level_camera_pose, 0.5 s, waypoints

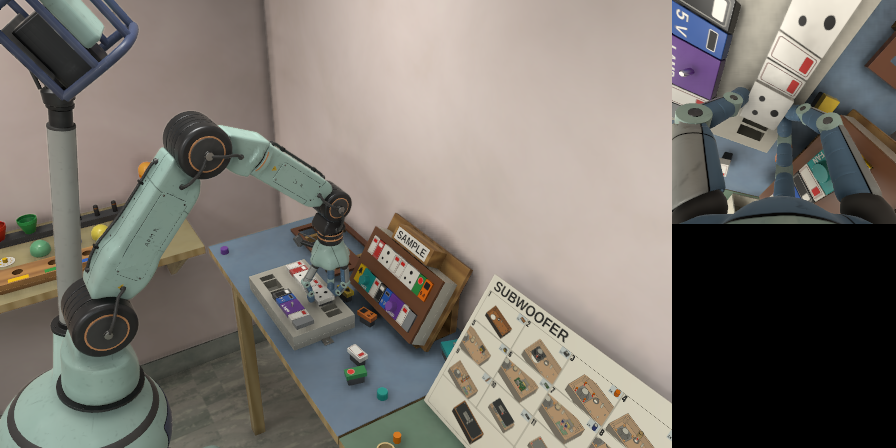R -34 875 1159, -3 100 3, 88 1 48, 30, tips 0 -50 147, 7 5 146, -8 5 146. Base. Camera 1735, -1 51 86, 100 2 0
R491719540497600503588501548030t500500500i500500500m500500500 B500500500

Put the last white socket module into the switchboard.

R491719540497600503588501548027t500509498i504497500m497497502
